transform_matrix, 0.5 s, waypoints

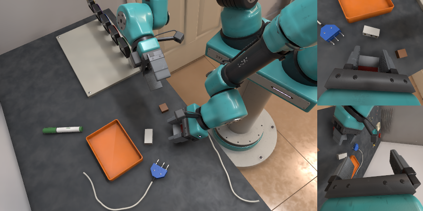R 546 -137 202, 40 82 -41, 8 41 91, 94. L 577 -58 38, 56 -56 -61, -71 -71 0, 50. Camera 810 152 720, -34 -39 -86, -67 74 -7
right matrix: -0.913 0.082 0.399 0.546 0.395 0.414 0.820 -0.137 -0.098 0.907 -0.410 0.202; gripper: 0.094
left matrix: 0.430 -0.707 0.561 0.577 -0.434 -0.707 -0.559 -0.058 0.792 -0.003 -0.611 0.038; gripper: 0.050

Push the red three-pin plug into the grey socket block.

right matrix: -0.914 0.081 0.398 0.546 0.395 0.414 0.820 -0.137 -0.098 0.907 -0.410 0.202
left matrix: 0.437 -0.707 0.556 0.576 -0.436 -0.707 -0.557 -0.059 0.787 0.001 -0.617 0.025; gripper: 0.040
